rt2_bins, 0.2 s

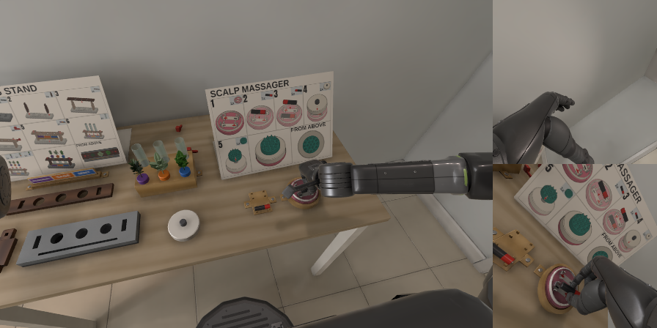R 410 -289 62, 0 -19 -98, 100 0 0, 2, tips 14 34 124, 16 57 126, 6 45 63, -10 43 56, -22 41 51. L 525 34 679, -22 -97 6, -98 22 -5, 96, tips 15 12 123, 21 -106 124, 4 -106 125, -13 -107 122, -28 -104 102. Base. Head -12 51. Camera 70 -18 661, 61 -14 -78, -22 -98 0

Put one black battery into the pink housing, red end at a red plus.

0 128 128 126 126 127 124 255 128 128 128 128 128 128 128 128 128 128 128 128 128 128 128 128 128 128 128 128 128 0 128 128 128 128 128 128 128 128 128 128 128 128 128 128 128 128 128 128 128 128
